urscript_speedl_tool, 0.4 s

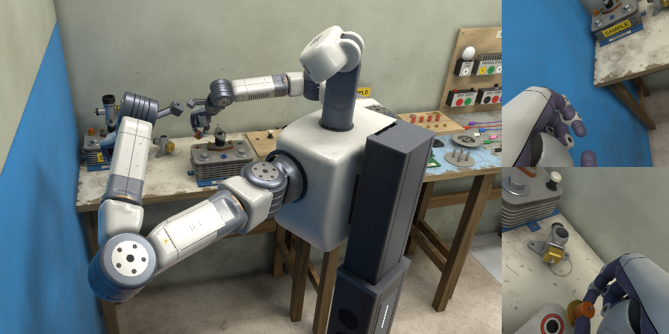R -160 763 1468, -6 100 -3, -59 -1 81, 5, tips 18 32 107, 18 60 108, 7 45 63, -10 43 56, -22 42 50. L -268 586 938, 0 100 1, 65 0 -76, 7, tips 18 -31 107, 18 -63 108, 6 -43 74, -10 -40 66, -21 -39 60. Base. Camera 879, 2 52 86, 100 -3 0

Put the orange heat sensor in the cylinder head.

speedl(in_tool([0.023, -0.025, 0.039, 0.00, 0.03, 0.03]), a=5) # right
rq_move(255) # right
set_thumb([0.000, 0.000, 0.000]) # right
set_index([0.000, 0.000, 0.000]) # right
set_middle([0.000, 0.000, 0.000]) # right
set_ring([0.000, 0.000, 0.000]) # right
set_little([0.000, 0.000, 0.000]) # right
speedl(in_tool([0.000, 0.000, 0.000, 0.00, 0.00, 0.00]), a=5) # left
rq_move(236) # left
set_thumb([0.000, 0.000, 0.000]) # left
set_index([0.000, 0.000, 0.000]) # left
set_middle([0.000, 0.000, 0.000]) # left
set_ring([0.000, 0.000, 0.000]) # left
set_little([0.000, 0.000, 0.000]) # left
set_base([0.000, 0.000, 0.000])
